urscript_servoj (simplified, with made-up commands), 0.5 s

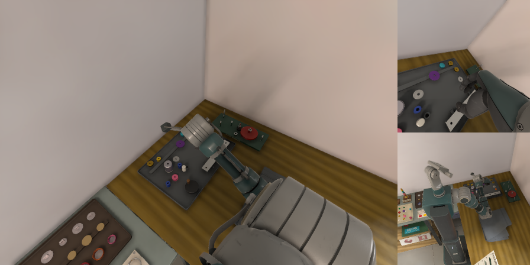R joints -3 28 10 123 -1 -99 52, 422 -380 119, 2 -1 -100, 57 -82 2, 28, tips 15 25 124, 24 69 125, 7 68 125, -10 40 66, -21 39 59. Torso joints 763. Base. Head -46 48. Camera 107 -61 683, 47 -48 -75, -72 -70 0
servoj([-0.0554, 0.4947, 0.1784, 2.1516, -0.0087, -1.7329, 0.9075])
rq_move(180)
set_thumb([0.015, 0.025, 0.124])
set_index([0.024, 0.069, 0.125])
set_middle([0.007, 0.068, 0.125])
set_ring([-0.010, 0.040, 0.066])
set_little([-0.021, 0.039, 0.059])
set_torso([0.763])
set_base([0.000, 0.000, 0.0000])
set_head([-0.7972, 0.8379])

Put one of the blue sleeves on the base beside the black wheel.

servoj([0.0951, 0.3582, -0.0780, 2.0930, -0.2592, -1.8971, 1.0848])
set_base([0.000, 0.000, -0.0002])
